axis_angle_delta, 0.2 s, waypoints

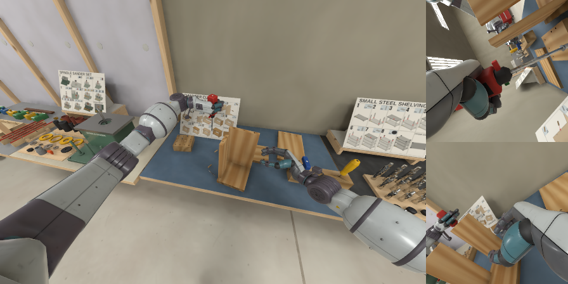R 722 -123 934, 16 96 -22, 99 -16 2, 46, tips 22 25 153, 30 91 155, 6 91 155. L 953 129 1074, 70 -71 -3, 70 70 -11, 0, tips 13 -55 141, 27 -38 131, 8 -43 97. Base. Head 13 41. Camera 202 18 1442, 74 17 -65, 22 -98 0

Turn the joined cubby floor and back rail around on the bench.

right position: 2.7 -0.4 -4.8; rotation: 0.99 -0.05 -0.16 9.5; thumb: 0.0 0.0 0.0; index: 0.0 0.0 0.0; middle: 0.0 0.0 -0.1
left position: 0.0 0.0 0.0; rotation: 0.67 0.72 -0.17 0.4; thumb: 0.5 -2.1 -0.9; index: -0.1 0.4 -0.3; middle: 0.1 0.4 -0.4
base: 0.0 0.0 0.0
